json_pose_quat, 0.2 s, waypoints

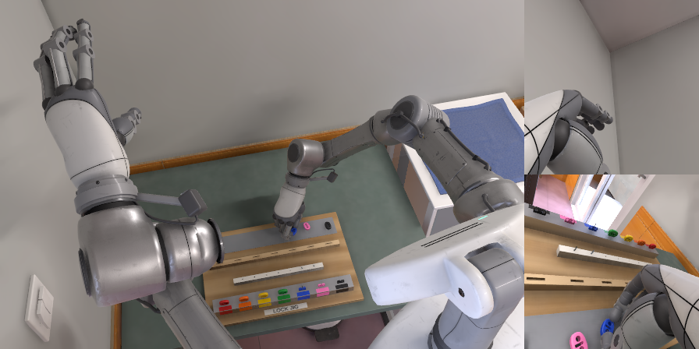R 615 -228 20, 0 0 -100, -31 95 0, 6, tips 17 35 123, 18 68 124, 7 48 73, -11 44 65. L 504 146 852, 77 -62 -17, -35 -19 -92, 104, tips 9 10 133, 25 -112 135, 6 -113 135, -11 -113 131. Base. Camera -7 313 1235, 52 -39 -76, -66 -75 -8
{"right": {"position": [0.615, -0.228, 0.020], "rotation": [0.001, 0.156, -0.988, 0.000], "gripper": 0.006, "thumb": [0.017, 0.035, 0.123], "index": [0.018, 0.068, 0.124], "middle": [0.007, 0.048, 0.073], "ring": [-0.011, 0.044, 0.065]}, "left": {"position": [0.504, 0.146, 0.852], "rotation": [0.164, -0.452, 0.617, -0.624], "gripper": 0.104, "thumb": [0.009, 0.010, 0.133], "index": [0.025, -0.112, 0.135], "middle": [0.006, -0.113, 0.135], "ring": [-0.011, -0.113, 0.131]}, "base": [0.000, 0.000, 0.000]}

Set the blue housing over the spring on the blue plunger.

{"right": {"position": [0.615, -0.227, 0.024], "gripper": 0.000, "thumb": [0.018, 0.042, 0.121], "index": [0.019, 0.062, 0.122], "middle": [0.007, 0.048, 0.070], "ring": [-0.011, 0.044, 0.064]}, "left": {"position": [0.504, 0.146, 0.853]}}
